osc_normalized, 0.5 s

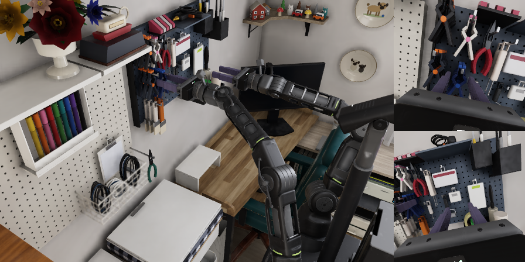R 597 -314 1436, 100 0 0, 0 -100 2, 50. L 709 -87 1466, 100 0 0, 0 -100 -1, 50. Camera -4 835 2064, 42 -69 -59, -85 -53 0

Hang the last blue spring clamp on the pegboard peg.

[0.000, 0.002, 0.001, 0.000, 0.000, 0.000, 0.09, -0.143, 0.003, -0.001, 0.000, 0.000, 0.000, 0.09]
